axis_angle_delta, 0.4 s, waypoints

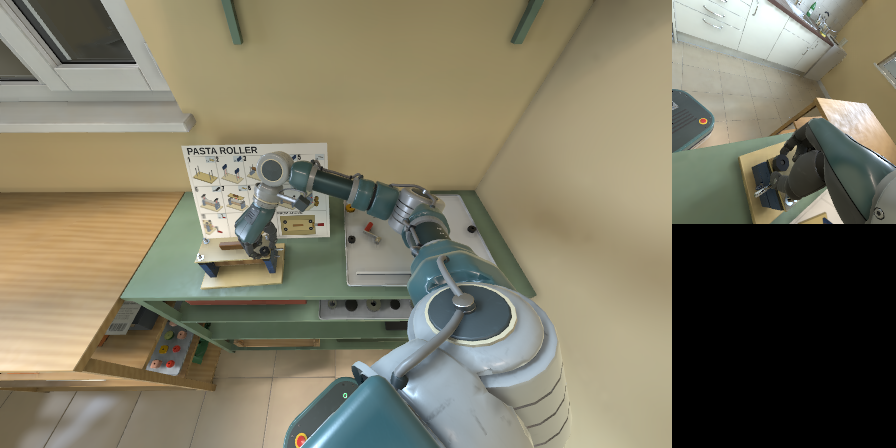R 483 -109 122, 0 -2 -100, -13 99 -2, 15, tips 15 25 124, 15 67 126, 6 43 74, -10 40 66, -21 40 59. Base. Head -39 50. Camera 114 -52 618, 50 -40 -77, -63 -78 0

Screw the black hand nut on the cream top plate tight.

position: 0.0 0.0 -0.1; rotation: 0.03 0.01 -1.00 7.5; gripper: 1.0; thumb: 0.0 0.5 0.0; index: 0.0 -0.1 -0.1; middle: 0.0 0.0 0.0; ring: 0.0 0.0 0.0; little: 0.0 0.0 0.0
